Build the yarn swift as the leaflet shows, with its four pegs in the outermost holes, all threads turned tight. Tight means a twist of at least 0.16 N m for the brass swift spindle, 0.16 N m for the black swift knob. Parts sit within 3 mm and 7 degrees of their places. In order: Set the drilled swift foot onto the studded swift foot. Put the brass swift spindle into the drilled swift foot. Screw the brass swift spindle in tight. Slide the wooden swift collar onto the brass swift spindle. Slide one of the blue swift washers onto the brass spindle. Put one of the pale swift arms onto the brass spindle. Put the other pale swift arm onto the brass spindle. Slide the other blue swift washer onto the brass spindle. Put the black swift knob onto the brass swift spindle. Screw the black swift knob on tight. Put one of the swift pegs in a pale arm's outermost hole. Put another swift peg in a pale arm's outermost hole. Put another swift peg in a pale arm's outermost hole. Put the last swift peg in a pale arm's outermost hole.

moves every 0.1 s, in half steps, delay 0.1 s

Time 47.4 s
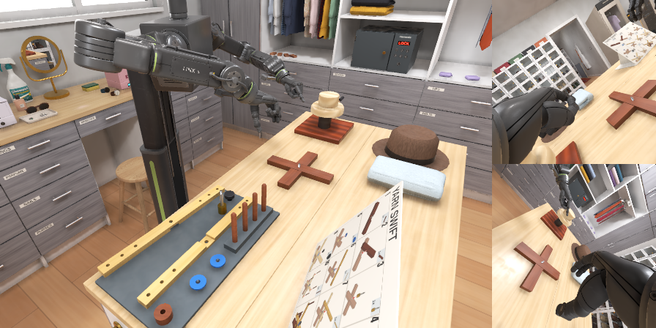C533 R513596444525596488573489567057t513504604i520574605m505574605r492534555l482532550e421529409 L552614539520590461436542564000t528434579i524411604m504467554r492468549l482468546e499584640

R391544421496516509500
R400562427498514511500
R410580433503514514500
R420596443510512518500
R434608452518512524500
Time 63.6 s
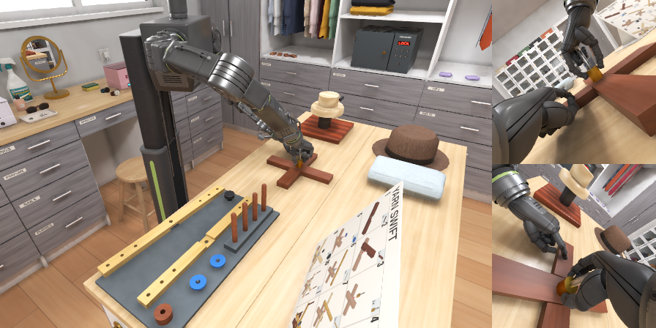C533 R550649478500600500584500555025t513521604i520559605m505558605r491534555l482533550e491555428 L551662504531586461428549550000t528434579i524408602m504467554r492468549l482468546e483622596

R499500502500508500500l501500498
R498500503500524500500t501517495i499490498m500493498r500500498l501500498
R498500503500554500500t502517495m500493498r500500498
R498500503500588500500r500500498l500500498
R499500502500614500500i498492498m500492498r500500498l500500498e487580508
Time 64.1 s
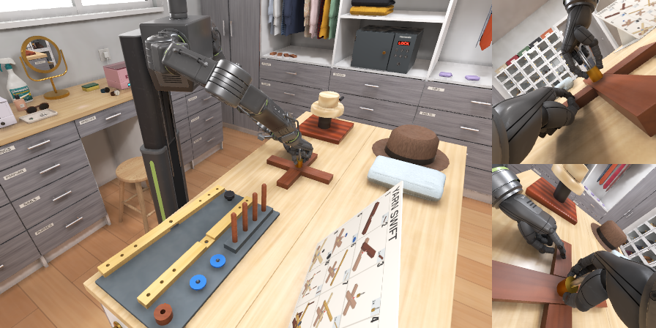C533 R549649479499600500590501543021t511523604i521557605m505556604r492534552l483533546e488560425 L551662504531587461428549550000t528434579i524408602m504467554r492468549l482468546e483622596

R501500503499628497500
R501500503499632497500t505517495r500501498l500501498e533556552
R499500504499632497500e553532568
R499502509500630500500e587472593
R498502506499630502500e611418623
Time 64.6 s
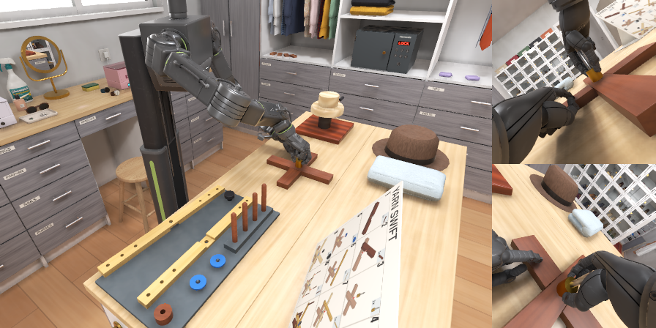C533 R549649479500600501590501456021t512522604i520557605m505555605r492534549l482534544e490574431 L551662504531587461428549550000t528434579i524408602m504467554r492468549l482468546e483622596

R501500503497632501500r500501499l500501499e608398642 Li499513504
R502500501494632501500e583418643
R502498501494628501500e558448631
R502500501497620501500e535472607
R502500501500594500500i499490497r500501499e522490579 Li498513504
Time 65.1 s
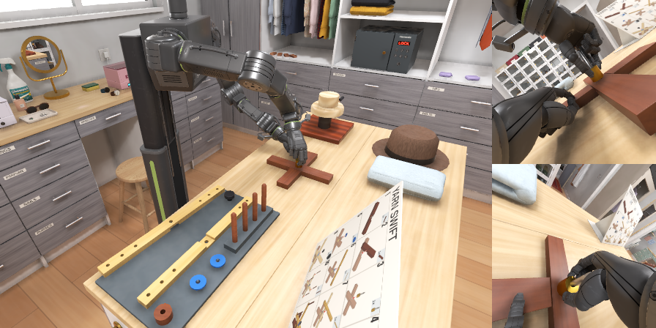C533 R549649479500600500515500401021t512523604i520557605m505555605r492535548l482535543e509558458 L551662504531587461428549550000t528434579i525407602m504467554r492468549l482468546e483622596

R502498501500556500500
hold
hold
hold
Li498513503
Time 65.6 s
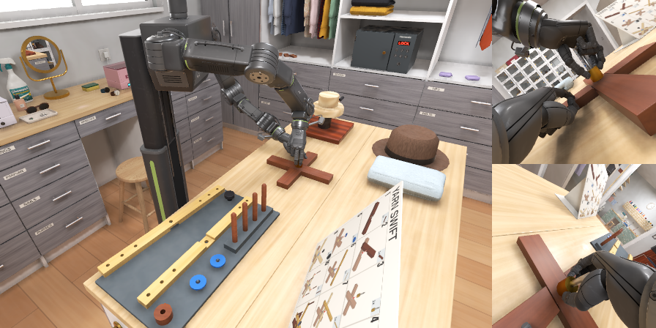C533 R549649479500600500474500404021t512523604i520557605m505556605r492536547l482535542e511557467 L551662504531587461428549550000t528434579i525407602m504467554r492468549l482468546e483622596

R501500498500490500500t502509498i499495499m500496499
R501500498500474500500t500499500i500499500m500499500 Li497513503
R501500498500446500500i500501500m500501500
R499500497500412500500t500499500i500502500m500502500e493472464
R498502499500386500500t500499500i500503500m500503500e484484437
R497500501500374500500t500498500i500503500m500503500e473490413
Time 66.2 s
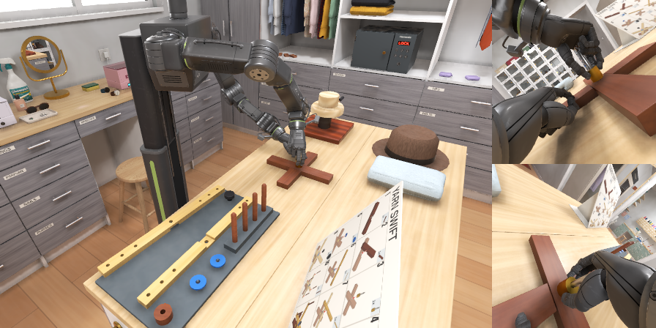C533 R550649479500600500501500400025t513521604i520558605m504557605r492536547l482535542e511554465 L551662504531587461428549550000t528434579i524408602m504467554r492468549l482468546e483622596

R497500501503370499500t500495500i500504500m500505500r500499503l500499503e463506399 Li498513504
R497498501503370499500t500494500e446522381
R497500501503370499500t500496500m501503500r500498506l500498505e430538373
R496500499501370498500m501502500l500499502e416548373
R498498496501368498500r500500503e413538388
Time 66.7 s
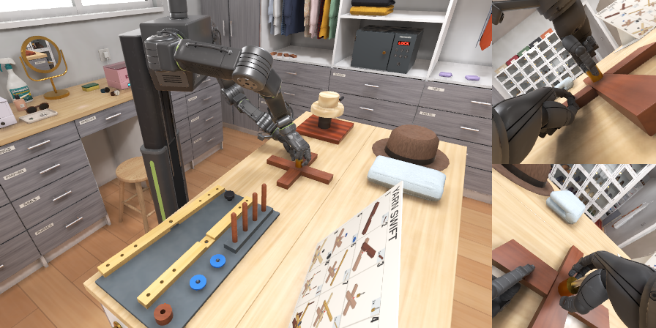C533 R549650479499600500582501443035t513515604i520563605m505563605r492535550l482534546e503556443 L551662504531587461428549550000t528434579i524407602m504467554r492468549l482468546e483622596

R499498494501368496500r500500502l500500501e426524416
R501498496502374497500r500500502l500500502e451498447
R498498499501382498500e481478478
R500496500501408498500l501500502e503470499
R503496499502446497500r500500501 Le509498501
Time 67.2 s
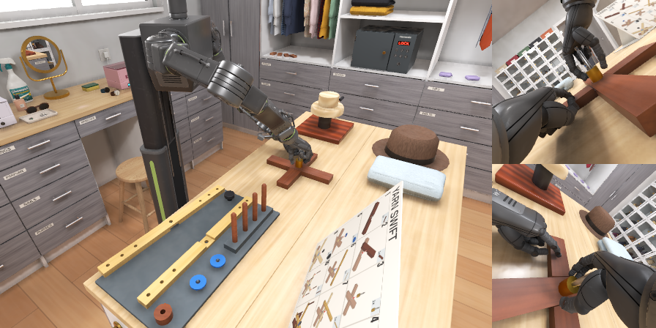C533 R549650479499600499594502534036t513515604i520563605m505564605r492534555l481533548e490559427 L551662504531587461428549550000t528434579i524408602m504467554r492468549l482468546e483622596

hold
hold
hold
hold
hold
hold
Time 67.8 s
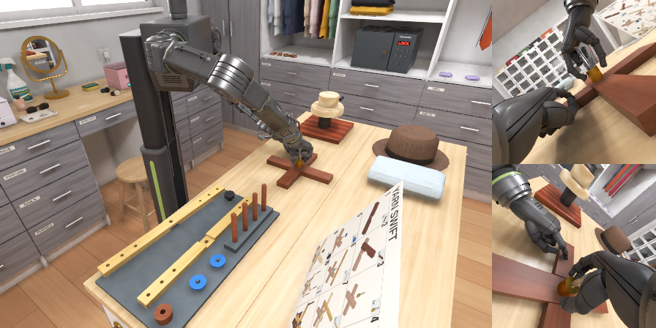C533 R549649479500600500584500555036t513515604i520563605m505564605r492534556l482533550e490556427 L551662504531586461428549550000t528434579i524408602m504467554r492468549l482468546e484622597

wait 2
Rt500506500i500494500m500494500
Rt500511500i500489500m500489500 Li499513503
Rt500504500i500498500m500498500
Rt501509498i499496499m500496498r500500498l500500499
Rt501514496i498494498m500495497l500500498 Li498513503
Rt502518495i499491498m499492497r500500497
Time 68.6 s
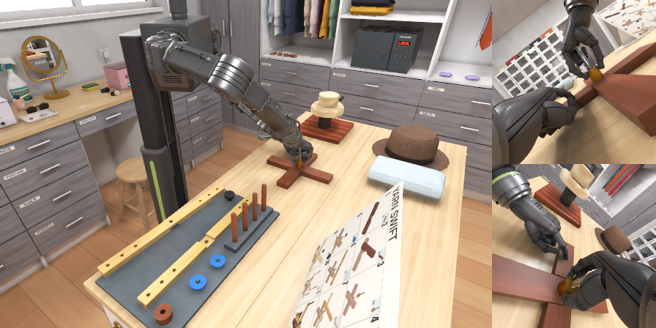C533 R549649479500600500584500555025t513521604i520558605m505558605r492534555l482533549e490556427 L551662504531587461428549550000t528434579i524408602m504467554r492468549l482468546e484622597

R499500502500508500500t501516495l501500498
R499500502500526500500t501517495i499490498m499491498r500500498l501500498
R499500502500554500500r500500498e472554481
R499500502500588500500r500500498l500500498
R500500500500614500500t504518494r500500498l500500498e491576511 Li498513504
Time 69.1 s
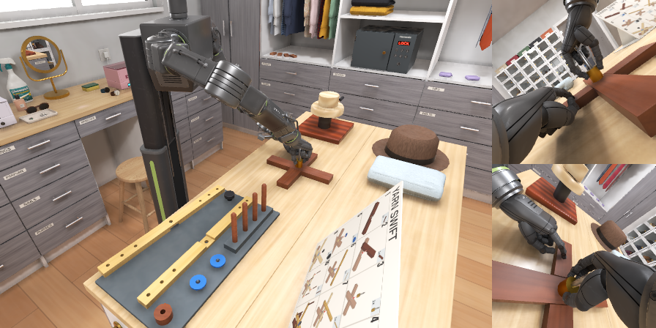C533 R549650479500600500590501543021t511523604i520556605m504557605r492534552l483533546e488560425 L551662504531587461428549550000t528434579i524408602m504467554r492468549l482468546e484622597

R500500500500626500500
R502500501499630497500r500500498l500500498e531558551
R501500503498632499500e552536570
R498502506500632500500e586476595
R498502506499632502500m501493497r499501499l500501499e610422625
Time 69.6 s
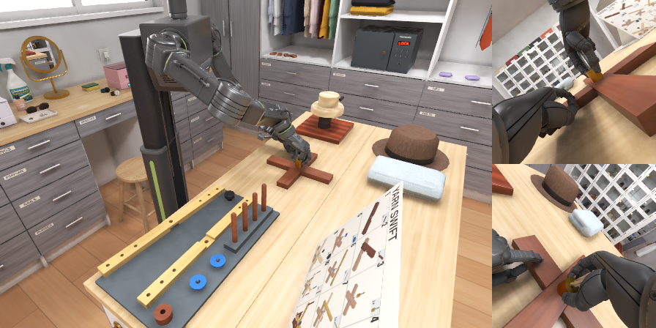C533 R549650479500600501590501456021t512522604i520556605m504556605r492534549l482533544e490574432 L551662504531587461428549550000t528434579i524408602m504467554r492468549l482468546e484622597

R499500502497630501500e605400638
R500498500494632501500t503516495i498490497e583420640 Li499513503
R501498498494628501500e555446627
R501498498497620501500r500501499l500501500e539472612
R502498501500592500500e522488579
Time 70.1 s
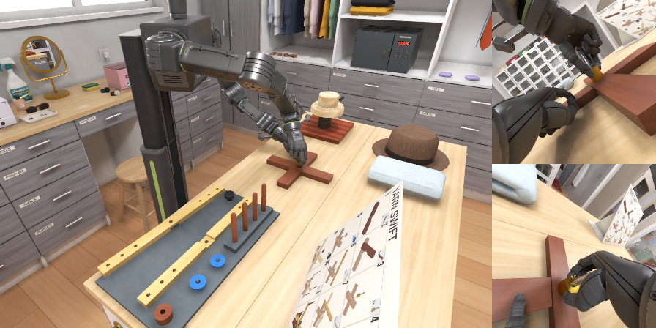C533 R549650479500600500515500401021t512523604i520557605m506557605r491535548l482534543e509559457 L551662504531586461428549550000t528434579i525408602m504467554r492468549l482468546e484622597

R502498501500554500500
R500498500500522500500
Rt504517495r500501499 Li498512504
hold
hold
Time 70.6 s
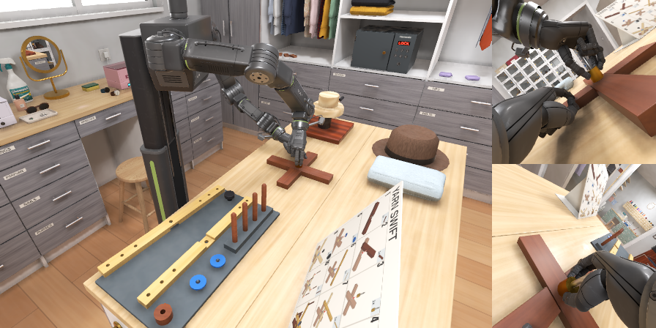C533 R549650479500600500474500404021t511523604i520556605m506557605r492536547l482535543e511557467 L551662504531587461428549550000t528434579i524408602m504467554r492468549l482468546e484622597

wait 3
Li498512503
hold
hold
R499500497500484500500t502509498i499495499m500496499 Li498513503
R499500497500462500500t500501500i500500501m500499500
R499500497500428500500t500499500i500501500m500501500
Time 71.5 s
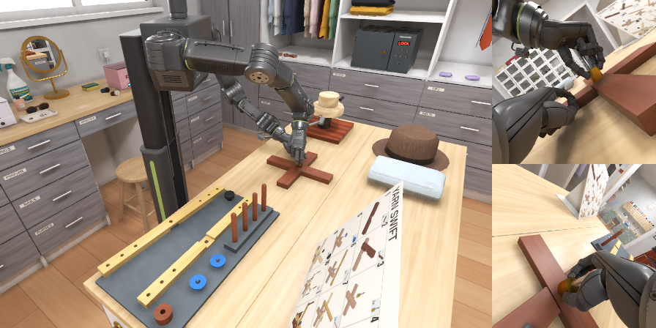C533 R549650479500600500476500403021t512523604i520557605m506557605r492536547l482535543e511557467 L551662504531587461428549550000t528434579i524408602m504467554r492468549l482468546e484622597

R498500496500398500500t500499500i500502500m500502500e490478453
R497500498500378500500t500499500i500502500m500503500e478490421
R496500499500372500500t499499500i500503500m500503500e469502405
R497500501501370498500t499495500i500505500m500504500r500499503l500499503e456514392 Li497512504
R497500501503370499500t500495500m500504500e439530378
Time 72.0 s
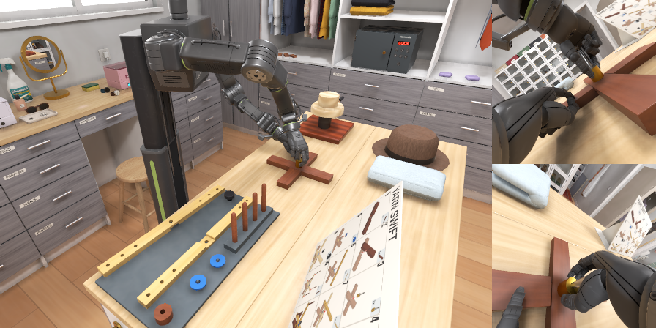C533 R550650479499600500546500411028t512519604i520559606m505560605r492536547l482535543e508553456 L551662504531587461428549550000t528434579i525408602m504467554r492468549l482468546e484622597

R497500501503370499500r500498506l501498505e421546372
R498498499501370498500t501499500r500500503l500500503e413548381
R498498496499368497500r500500503e416534399
R499498494499370497500r500500502l500500501e438508431
R499498497501378498500l500500501e463486459
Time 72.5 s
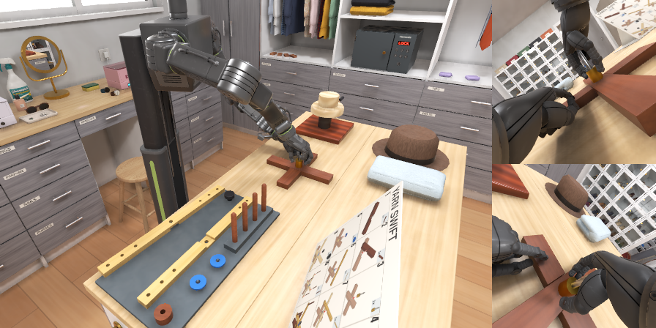C533 R549650479498600500599501488036t513515604i520563606m505564605r492535552l482534548e494560431 L551662504531587461428549550000t528434579i524408602m504467554r492468549l482468546e484622597

R501498498504392498500e493464488
R503498499504428498500r500500501l500500501
R503496499502464497500
Rr500500501
hold
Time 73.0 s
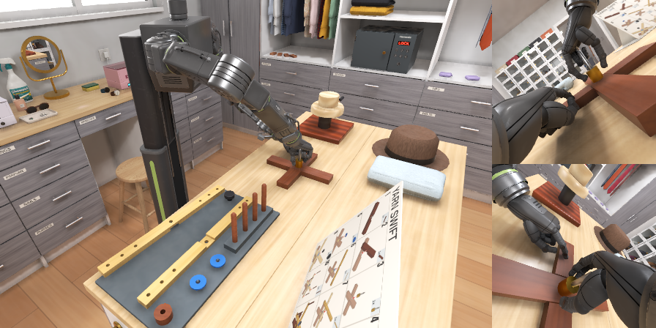C533 R549650479500600500584500554036t513515604i520563606m505564605r492535554l482534549e491556428 L551662504531586461428549550000t528434579i524408602m504467554r492468549l482468546e484623597

R500500500r500499501
R500500500t500503500i500496500m500497500l501499501 Li499513503
Rt500508500i500491500m500492500
Rt500502500i500499500m500499500
Rt500508499i500496499m500497499r500500499l500500499
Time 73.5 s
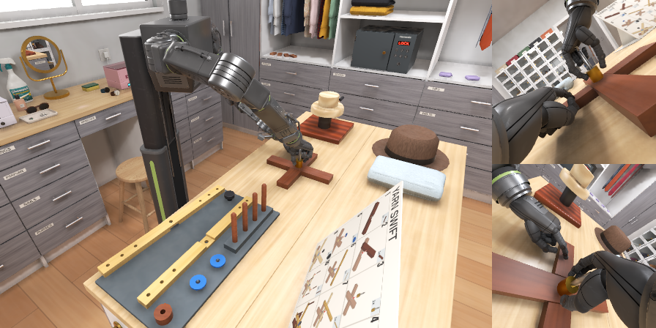C533 R549650479500600500584500555027t513519604i520559606m505559605r492534556l482533550e491555428 L551662504531586461428549550000t528434579i524408602m504467554r492468549l482468546e484623597

Rt501513497i499494498m500495498r500500497l500500498 Li498512503
Rt502520494i499489497m499490497
R499500502500502500500l501500498
R499500502500516500500i499489497r500500498l501501498
R499500504500538500500m500493498r500500498
